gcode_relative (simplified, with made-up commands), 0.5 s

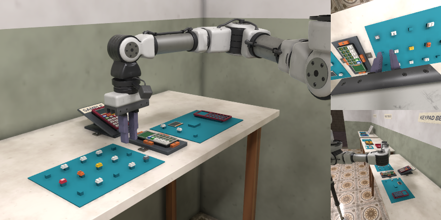R 676 164 69, -1 0 -100, 0 100 0, 20. Base. Camera 75 740 386, 61 -74 -29, -77 -64 -1

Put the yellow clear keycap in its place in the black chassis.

G91 G1 X19.1 Y73.9 Z-29.1 A-0.5 B-0.2 C-0.5 S20.4
